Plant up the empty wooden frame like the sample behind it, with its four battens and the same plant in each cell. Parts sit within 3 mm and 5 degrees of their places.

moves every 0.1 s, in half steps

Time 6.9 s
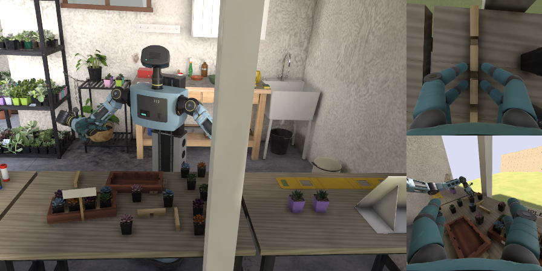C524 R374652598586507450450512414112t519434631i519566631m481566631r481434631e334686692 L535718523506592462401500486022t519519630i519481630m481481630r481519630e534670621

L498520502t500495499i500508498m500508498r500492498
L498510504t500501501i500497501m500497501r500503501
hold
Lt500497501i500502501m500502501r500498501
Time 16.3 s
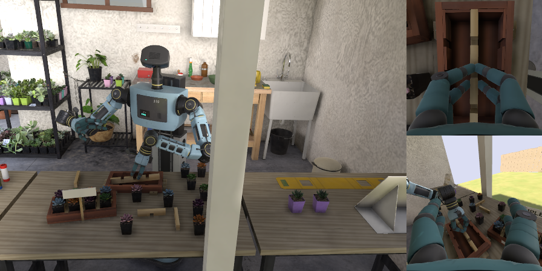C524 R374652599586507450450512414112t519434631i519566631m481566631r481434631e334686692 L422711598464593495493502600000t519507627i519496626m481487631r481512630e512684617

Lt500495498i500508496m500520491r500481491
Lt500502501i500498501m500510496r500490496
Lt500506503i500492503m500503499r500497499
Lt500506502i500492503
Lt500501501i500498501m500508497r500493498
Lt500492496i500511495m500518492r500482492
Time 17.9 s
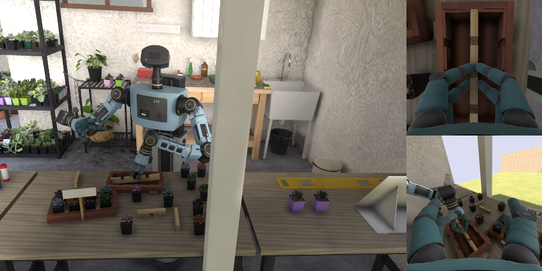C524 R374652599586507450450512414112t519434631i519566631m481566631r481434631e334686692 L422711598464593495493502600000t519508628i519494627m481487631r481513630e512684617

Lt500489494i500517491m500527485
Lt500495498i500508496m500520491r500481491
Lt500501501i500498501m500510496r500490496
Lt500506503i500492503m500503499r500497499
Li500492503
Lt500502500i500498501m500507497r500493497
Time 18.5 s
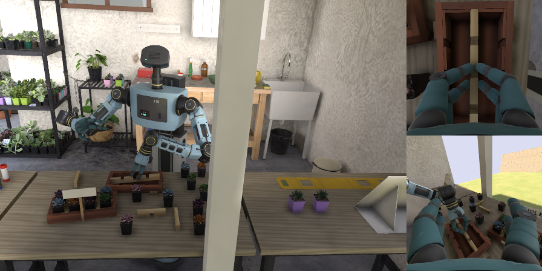C524 R374652599586507450450512414112t519434631i519566631m481566631r481434631e334686692 L422711598464593495493502600004t519511630i519490628m481486631r481513630e512684617

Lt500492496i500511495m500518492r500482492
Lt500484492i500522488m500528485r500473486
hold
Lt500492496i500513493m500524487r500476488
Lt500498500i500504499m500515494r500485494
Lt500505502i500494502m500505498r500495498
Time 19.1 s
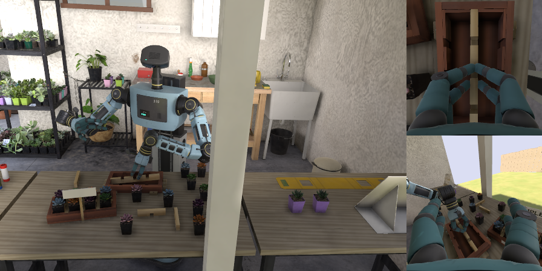C524 R374652599586507450450512414112t519434631i519566631m481566631r481434631e334686692 L422711598464593495493502600000t519507628i519495626m481487630r481512630e512684617

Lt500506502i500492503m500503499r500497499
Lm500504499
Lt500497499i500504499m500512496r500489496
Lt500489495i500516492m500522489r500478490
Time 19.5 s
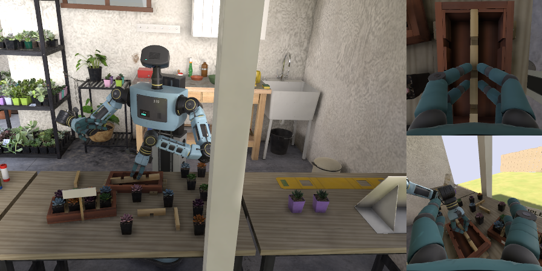C524 R374652599586507450450512414112t519434631i519566631m481566631r481434631e334686692 L422711598464593495493502600006t519511629i519489629m481486631r481513630e512684617

Lt500485493i500522488m500528485r500473486
Lt500490495i500515491m500524487r500476487
Lt500501500i500502499m500512494r500489495
Lt500513503i500487503m500497499r500503499
Lt500517504i500481505m500492501r500509501
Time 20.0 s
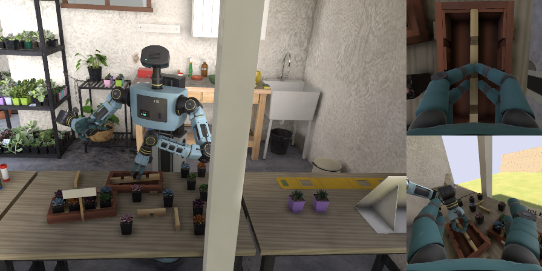C524 R374652599586507450450512414112t519434631i519566631m481566631r481434631e334686692 L422711598464593496493502600000t519510628i519494627m481486630r481513630e512684617

Lt500513503i500483504m500491501r500509501
Li500490502
Lm500497500r500503500
Li500499500
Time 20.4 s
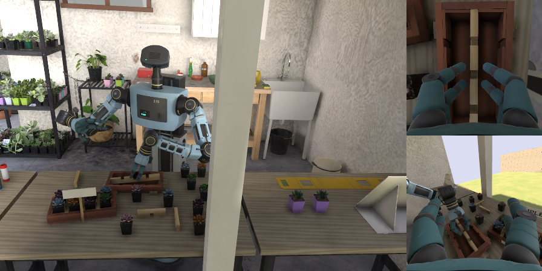C524 R374652599586507450450512414112t519434631i519566631m481566631r481434631e334686692 L422711598464593495493502600028t519522631i519478631m481478631r481521631e512684617

L502502500500500498500t500498499i500502499m500504499r500496499
L500510500502500494500t500494498i500509497m500511497r500490497
L498516500503500490500t500498500i500502500m500503500r500497500
L496518500505500488500t500493498i500511497m500511497r500490497
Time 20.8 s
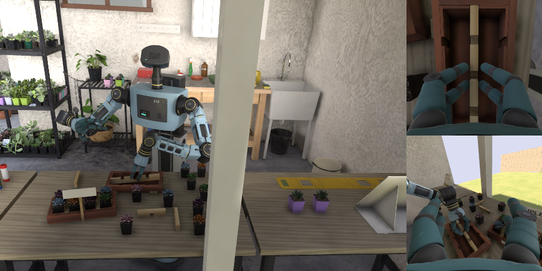C524 R374652599586507450450512414112t519434631i519566631m481566631r481434631e334686692 L421713598468595497493501600020t519519630i519482629m481484630r481516630e511684617

L498514500503500490500t500500501i500501500m500501500r500499500
L498508500t500501501i500498502m500496501r500504502
Li500494503m500493502r500506502
Lr500506502
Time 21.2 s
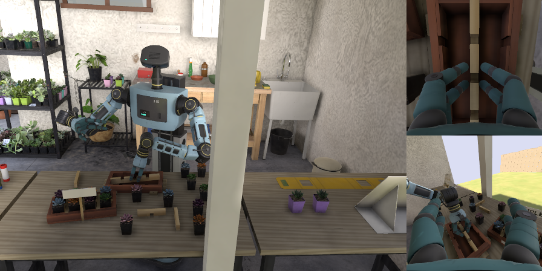C524 R374652599586507450450512414112t519434631i519566631m481566631r481434631e334686692 L421715598471596498493500600021t519519631i519482631m481482631r481518631e508684616

Lt500496501i500503501m500503501r500496501
Lt500495500i500505500r500495500
Lt500495500i500506500r500494500
Lt500494500i500506500m500506500r500494500
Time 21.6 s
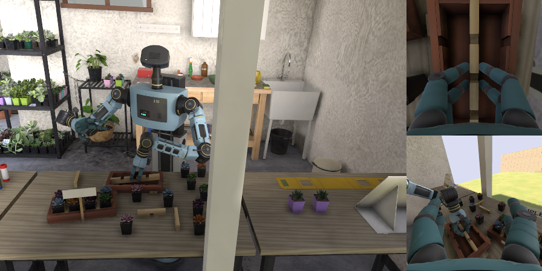C524 R374652599586507450450512414112t519434631i519566631m481566631r481434631e334686692 L421715598471596498493500600013t519514631i519485631m481485631r481515632e508684616

Lt500497500i500506500m500506500r500494500
Lt500498499i500502499m500502499r500497499
Lt500492496i500513494m500512494r500487494
Lt500485492i500523488m500522488r500477488
Lt500481490i500529483m500529484r500471483
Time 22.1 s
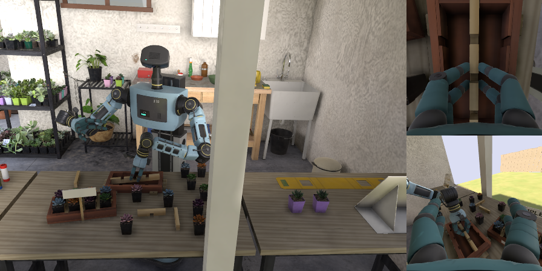C524 R374652599586507450450512414112t519434631i519566631m481566631r481434631e334686692 L421715598471596498493500600009t519513631i519487631m481487631r481513631e508684616

hold
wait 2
L502498502500500498500i500528484
L500494504498498496500
L500490504498498498500
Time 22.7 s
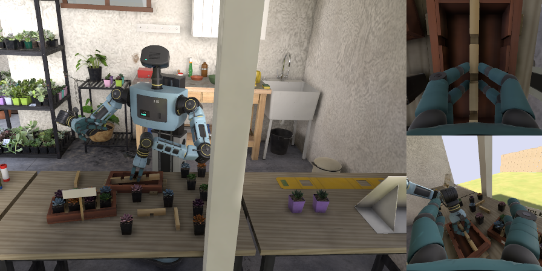C524 R374652599586507450450512414112t519434631i519566631m481566631r481434631e334686692 L421715598472596498493500600008t519512630i519487631m481487631r481512631e508684616

L500488504498498502500
L502488502498500506500
L504488502498500508500
L504486502499500510500
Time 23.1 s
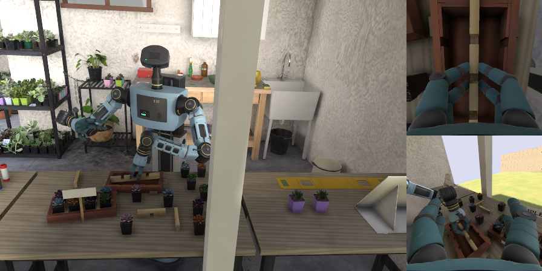C524 R374652599586507450450512414112t519434631i519566631m481566631r481434631e334686692 L421713598470595496492501600008t519512630i519487631m481487631r481512631e509684616

L504488502499500510500
L504490502500500508500
hold
hold
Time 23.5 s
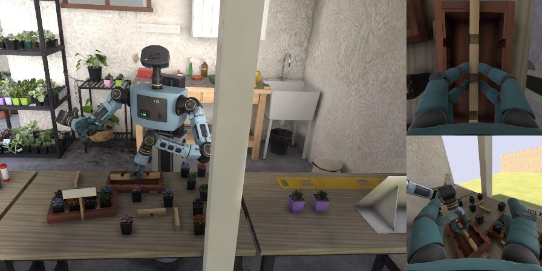C524 R374652599586507450450512414112t519434631i519566631m481566631r481434631e334686692 L421711598465594496492501600008t519512630i519487631m481487631r481512631e511683617

hold
hold
L498500502498500502500
L496502502496500502500
L498506502496500504500
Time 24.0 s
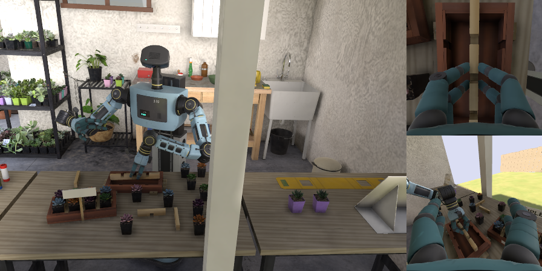C524 R374652599586507450450512414112t519434631i519566631m481566631r481434631e334686692 L421711598465593495492502600008t519512630i519487631m481487631r481512631e511684617

L500508502496500504500
L502510500498500504500
L502512502498500504500
L502512502
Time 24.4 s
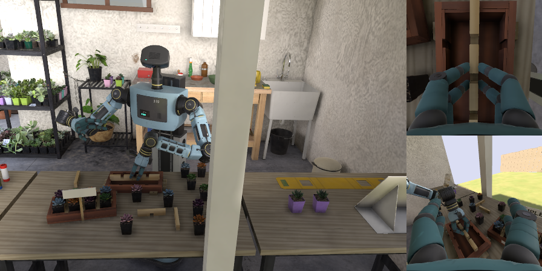C524 R374652599586507450450512414112t519434631i519566631m481566631r481434631e334686692 L421713598462592494492503600008t519512630i519487631m481487631r481512631e513684618

L502512502500500504500
L502512502t500483492m500528484
L502514500
L502514502
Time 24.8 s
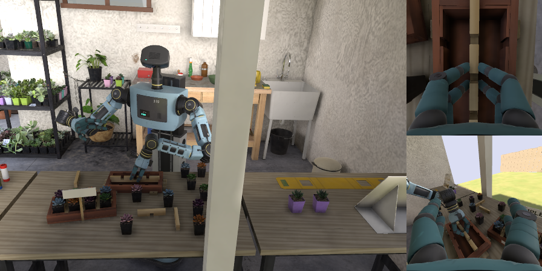C524 R374652599586507450450512414112t519434631i519566631m481566631r481434631e334686692 L421716598461592495492503600008t519512630i519487631m481487631r481512631e514685619

L502512502
L502512502
L502512502
L502510502
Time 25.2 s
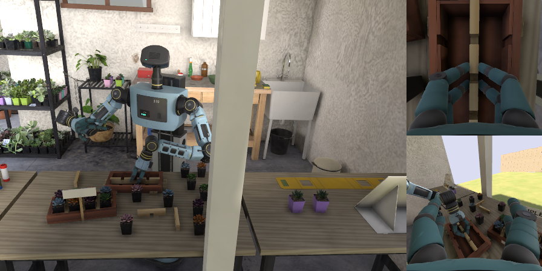C524 R374652599586507450450512414112t519434631i519566631m481566631r481434631e334686692 L421718598461592494492503600008t519512630i519487631m481487631r481512631e515685620

L500508502
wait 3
Lt500487495i500522489m500522489r500479489
Lt500496498i500508497m500508497r500493497
Lt500501500i500499500m500499500r500501500
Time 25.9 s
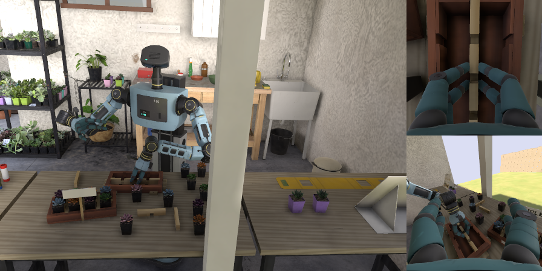C524 R374652599586507450450512414112t519434631i519566631m481566631r481434631e334686692 L421719598461592494492503600009t519512630i519487631m481487631r481512631e515685620

Lt500503500i500497500m500497500r500503500
Lt500505500i500495500m500495500r500505500
Lt500508500i500493499m500493499r500509500
Li500494500m500494500r500511501
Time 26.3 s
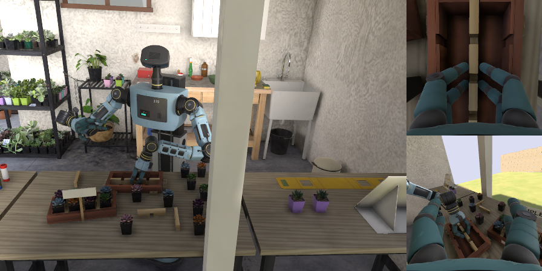C524 R374652599586507450450512414112t519434631i519566631m481566631r481434631e334686692 L421719598461592494492503600020t519518630i519482631m481482631r481515630e515685620

L502500502i500496500r500511501
Li500499500r500510501
hold
L500498502r500506501
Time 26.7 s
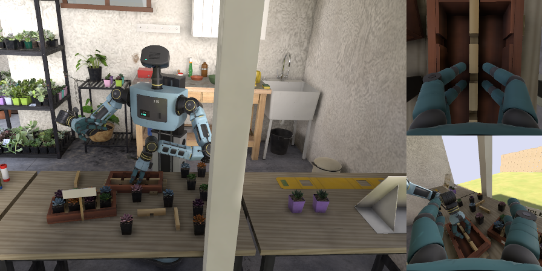C524 R374652599586507450450512414112t519434631i519566631m481566631r481434631e334686692 L421719598461592495492503600027t519522631i519478631m481478631r481523630e515685620

L500482502
L500460502e490496493
L502424500r500498501e485488481
L506398494r500496500e478480469
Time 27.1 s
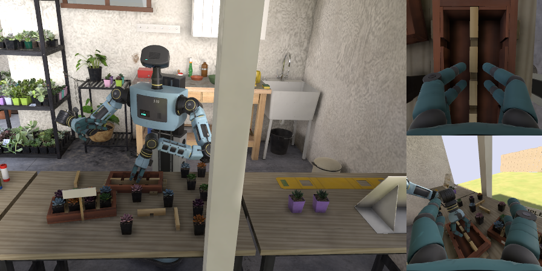C524 R374652599586507450450512414112t519434631i519566631m481566631r481434631e334685693 L421713598461592494492503600027t519522631i519478631m481478631r481527631e514684619

L520392467500500498500r500495500e486466461
L536404432e496460462
L554436395502498496500
L565468374502496496500
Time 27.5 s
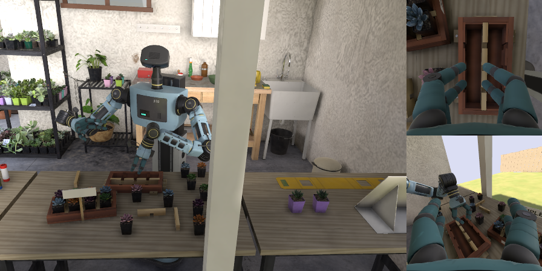C524 R374652599586507450450512414112t519434631i519566631m481566631r481434631e334686692 L426697589462592495492503600027t519522631i519479631m481478631r481522631e513678613

L570490364504494496500
L572498361502494496500i500499500r500501500
L574498359502494494500
L574500359502494494500
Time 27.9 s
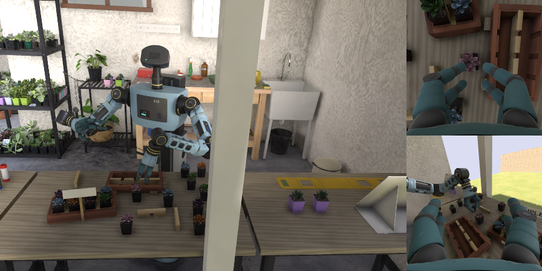C524 R374652599586507450450512414112t519434631i519566631m481566631r481434631e334686693 L438696565465593496489500599027t519522631i519478631m481478631r481522631e515672609

L574502359502492494500
L570512366t500501501i500499500m500499500
L558542392500496496500e465484480
L540572425498498496500
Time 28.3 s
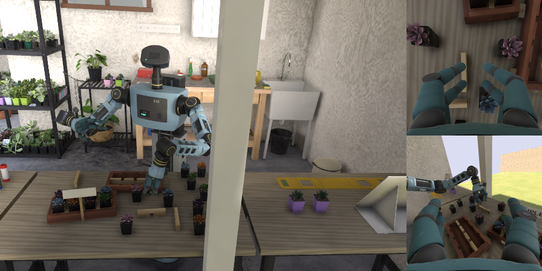C524 R374652599586507450450512414112t519434631i519566631m481566631r481434631e334686693 L448697544467594497486498599029t519522631i519477631m481478631r481523631e511666604

L522580463
L509566485
L504540498
L500520502
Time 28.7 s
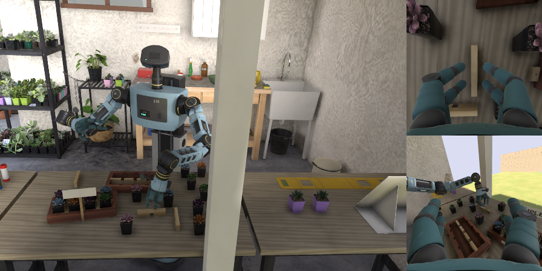C524 R374652599586507450450512414112t519434631i519566631m481566631r481434631e334686693 L452709537468595496485499599030t519523632i519477631m481477631r481523631e508668604

hold
hold
hold
L500512502
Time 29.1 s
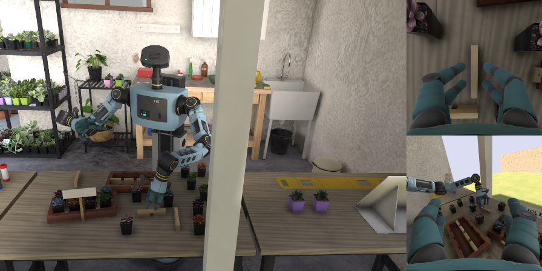C524 R374652599586507450450512414112t519434631i519566631m481566631r481434631e334686693 L452710537468595496485499599030t519523632i519477631m481477631r481523631e508668605

L500526502t500498500i500501500m500501500r500498500
L498538502i500502500
L498540502i500501500r500499500
L500538502t500495498i500507498m500507498r500493498
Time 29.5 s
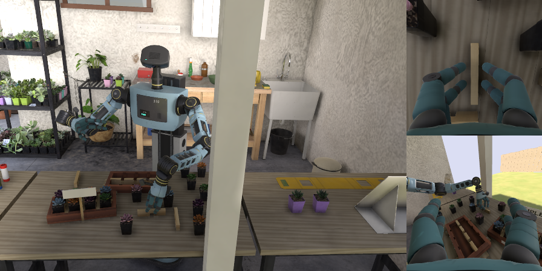C524 R374652599586507450450512414112t519434631i519566631m481566631r481434631e334686693 L452716537468595496485499599026t519521631i519478631m481478631r481521631e508670605

L502534502t500499500i500501500m500501500r500499500
L502522502t500495498i500506498m500506498r500493498
Lt500501501i500499501m500499501r500501501
hold
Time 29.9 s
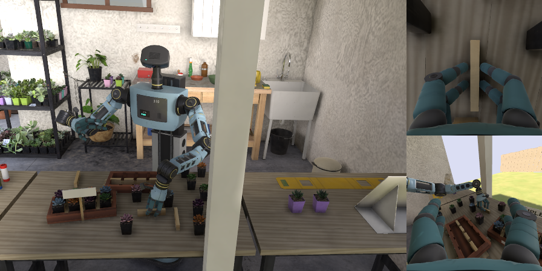C524 R374652599586507450450512414112t519434631i519566631m481566631r481434631e334686693 L452720537468595496485499599020t519518631i519482630m481482630r481517631e507671606

Lt500497501i500502501m500503501r500497501
Lt500495500i500504500
Lt500494500i500505500m500505500r500495500
Lt500495500i500505500m500505500r500494500
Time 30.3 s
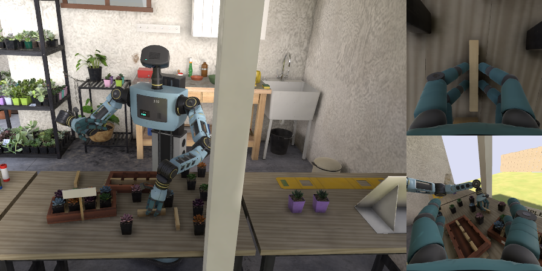C524 R374652599586507450450512414112t519434631i519566631m481566631r481434631e334686693 L452720537468595496485499599013t519514631i519484631m481485631r481515631e507671606

Lt500495500i500504500m500505500r500494500
Lt500496498i500505498m500505498r500494498
Lt500490495i500516493m500516493r500484492
Lt500484491i500526486m500526486r500475485
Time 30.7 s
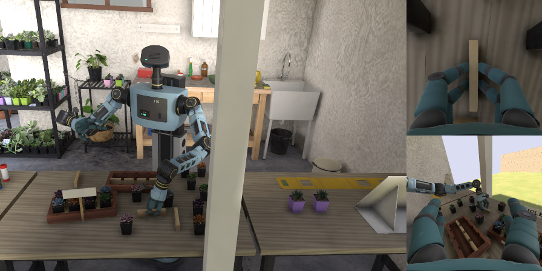C524 R374652599586507450450512414112t519434631i519566631m481566631r481434631e334686693 L452720537468595496485499599010t519512631i519486631m481486631r481512631e507671606

Lt500482491i500528485m500528484r500473484
L500498502
hold
hold
L500478502t500484492
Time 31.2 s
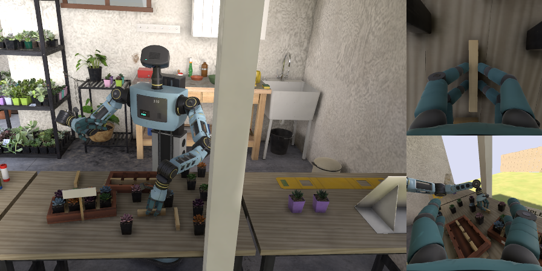C524 R374652599586507450450512414112t519434631i519566631m481566631r481434631e334686693 L452720537468595496485499599009t519511630i519486631m481486631r481511631e507671606

L500454502
L500416502
L498388508500496500500
L486378533502486500500e510478491
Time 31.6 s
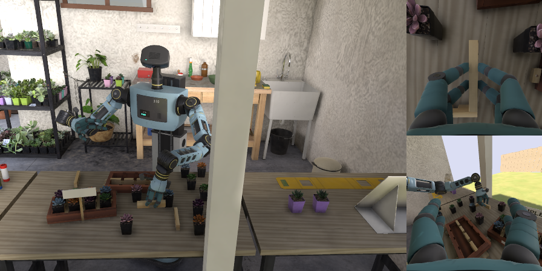C524 R374652599586507450450512414112t519434631i519566631m481566631r481434631e334686693 L452709537468595495485500599009t519511630i519486631m481487631r481511631e509668604

L470388562502470498500
L454424595504448498500
L443460616504430498500
L439488620506418498500
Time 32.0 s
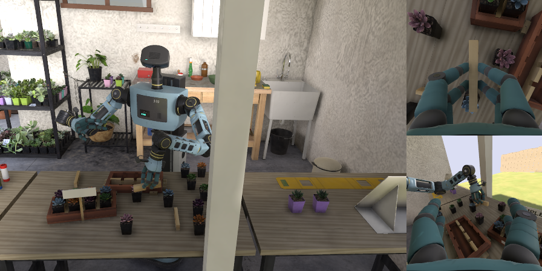C524 R374652599586507450450512414112t519434631i519566631m481566631r481434631e334686693 L444694552473595487455499589009t519511630i519486631m481487631r481511631e512668606

L441498618506412498500
L443500612506410498500e470522502
L445500610506410496500e465502490
L442498608504412496500e457484477
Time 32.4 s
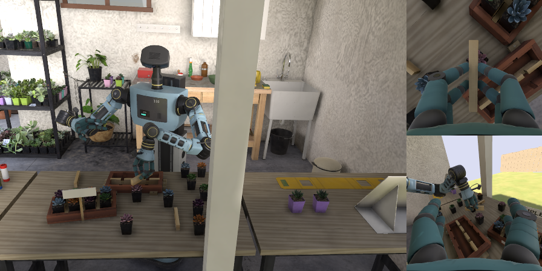C524 R374652599586507450450512414112t519434631i519566631m481566631r481434631e334686692 L434694571484596478416499554009t519511630i519486631m481487631r481511631e509673607

L442500610504412496500e444474471
L437502618506412498500e428468468
L437510622506414498500e418464469
L444538608504432498500e430468476
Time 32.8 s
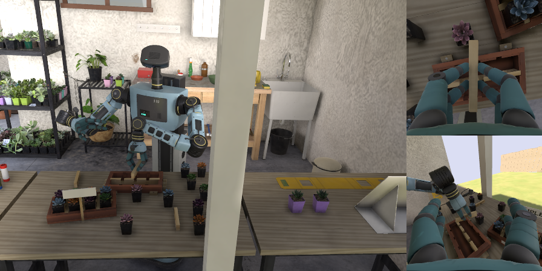C524 R374652599586507450450512414112t519434631i519566631m481566631r481434631e334685693 L424695590498597475400500507009t519511630i519486631m481487631r481511631e499668602

L459570583502456498500e453474485
L479580549502478498500e479482491
L491568525e498484492
L500542508e504486494
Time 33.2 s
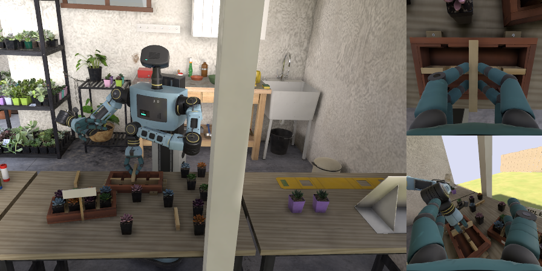C524 R374652599586507450450512414112t519434631i519566631m481566631r481434631e334686693 L420707598503597475400502492009t519511630i519486631m481487631r481511631e493664600

L502518502502500502500e506492498
L502504502
hold
hold
L502500502
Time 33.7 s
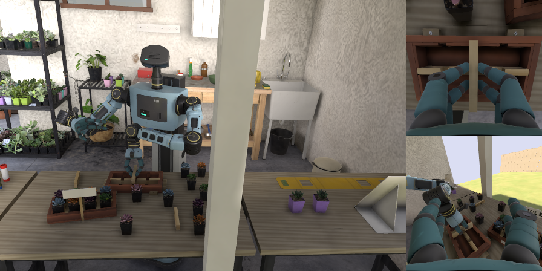C524 R374652599586507450450512414112t519434631i519566631m481566631r481434631e334685693 L420708598503597476400501492009t519511630i519486631m481487631r481511631e494663600

L504504502
L504506502
L504510502
L504510502
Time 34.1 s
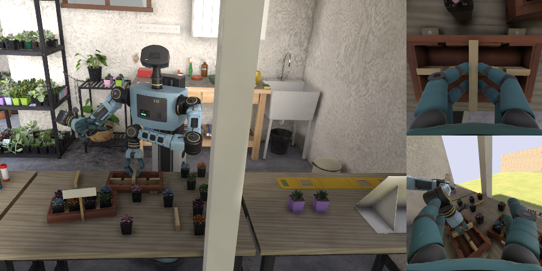C524 R374652599586507450450512414112t519434631i519566631m481566631r481434631e334685693 L420709598502597476400501493009t519511630i519486631m481487631r481511631e494663600

L504510500
L502508500
L502508498t500485493i500528484m500528484
hold
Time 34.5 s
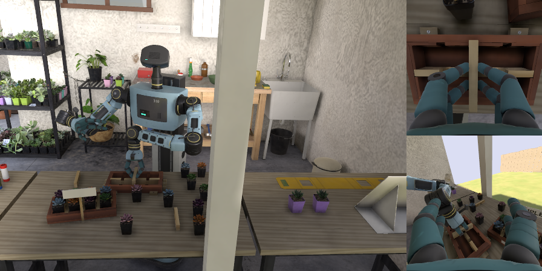C524 R374652599586507450450512414112t519434631i519566631m481566631r481434631e334685693 L420711598503597476400501492009t519511630i519486631m481487631r481511631e495664600

L502506500496500500500
L502508502494500500500
L502510504492500500500
L500510504492500500500
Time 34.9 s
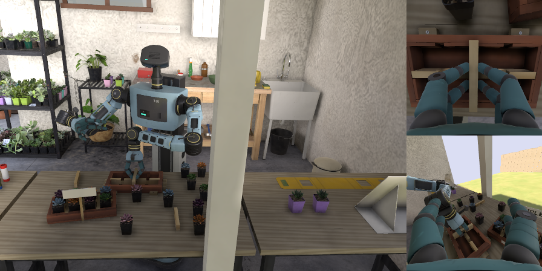C524 R374652599586507450450512414112t519434631i519566631m481566631r481434631e334685693 L421712598502596474400500492008t519511630i519486630m481487631r481511631e495664600

L502512504492500498500
L502512504
L502514504
L500514502
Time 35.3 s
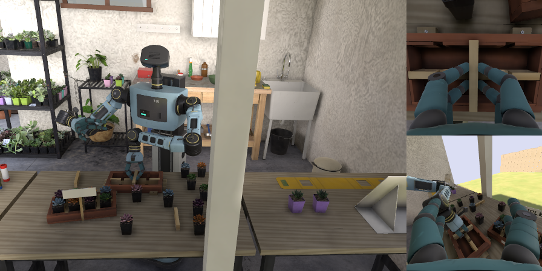C524 R374652599586507450450512414112t519434631i519566631m481566631r481434631e334685693 L421715598503595470400501492008t519511630i519486630m481487631r481511631e494665601

L502514502
L502512502
L502512502
L500512502
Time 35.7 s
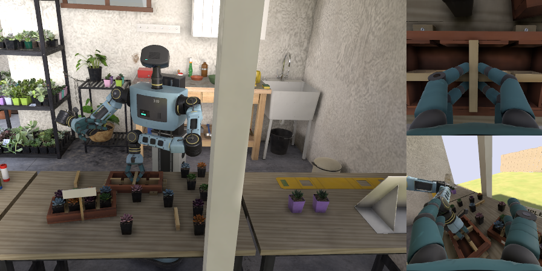C524 R374652599586507450450512414112t519434631i519566631m481566631r481434631e334685693 L421717598503595470400501492008t519511630i519486630m481487631r481511631e494666601

L500510502
L502508502
L502504502
hold
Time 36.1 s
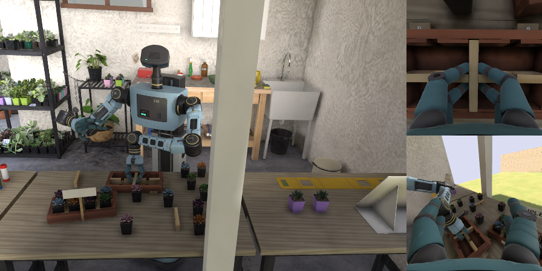C524 R374652599586507450450512414112t519434631i519566631m481566631r481434631e334685693 L420719598503595470400501492008t519511630i519487630m481487631r481512631e494666601

hold
L502500500500500500500
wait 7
Lt500486494i500526486r500475487
Lt500493498i500513495m500514494r500488495
L502502502t500501500i500499500m500499500r500501500
Lt500502500i500498500m500497500r500502500
Lt500504500i500496500m500496500r500504500
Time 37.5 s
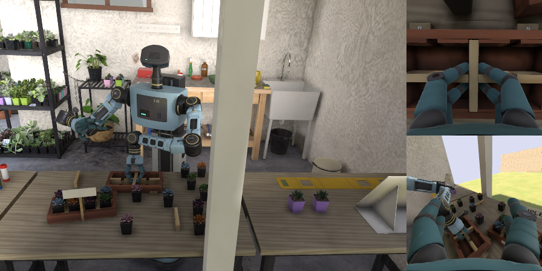C524 R374652599586507450450512414112t519434631i519566631m481566631r481434631e334685693 L420719598503595470400501492013t519514631i519484631m481484631r481514631e494666601

Lt500507500i500493500m500493500r500508500
Lt500508500i500492500r500508500
Lt500505500i500496500m500496500r500506500
Lr500503500
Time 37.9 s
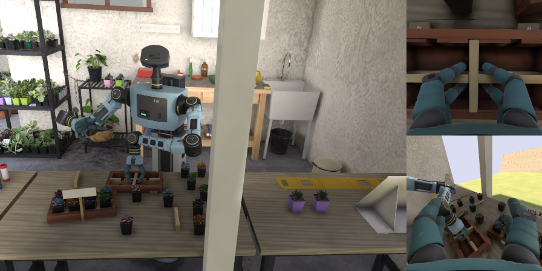C524 R374652599586507450450512414112t519434631i519566631m481566631r481434631e334685693 L421719598503595470400501492027t519521631i519478631m481478631r481522631e494667601

hold
hold
L502488502
L502470502
L502440500
